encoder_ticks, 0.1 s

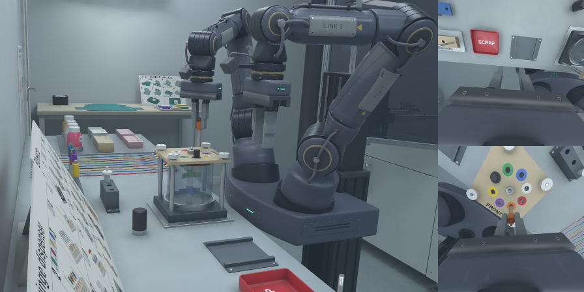R joints -44 8 -2 111 -15 75 3, 297 -58 251, 0 0 -100, 71 -71 0, 15. L joints -43 -15 -40 105 -30 88 5, 309 341 280, 0 0 -100, 0 -100 0, 34. Torso joints 526. Base. Camera 722 1091 432, -38 -90 -19, -92 38 5
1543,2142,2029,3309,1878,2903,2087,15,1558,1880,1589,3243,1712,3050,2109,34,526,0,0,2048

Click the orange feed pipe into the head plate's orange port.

1545,2146,2027,3313,1876,2895,2085,0,1558,1880,1589,3243,1712,3050,2109,34,526,0,0,2048
